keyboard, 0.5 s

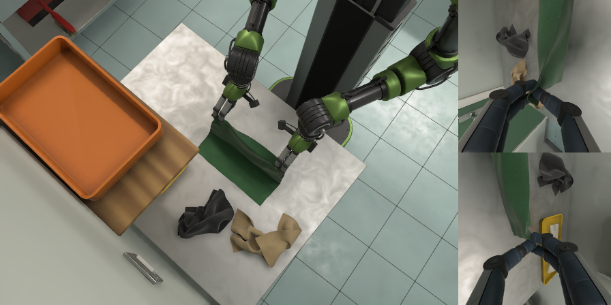R -34 1173 464, -44 74 -50, -46 -67 -58, 0, tips 0 -7 145, 12 2 147, -12 3 146. L 153 1173 303, -44 74 -51, 53 67 52, 0, tips 0 3 146, 12 -4 147, -12 -4 147. Base. Camera 2141, 0 96 28, 100 0 0

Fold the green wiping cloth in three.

R> d32 f42 w37 L> d33 f43 w37
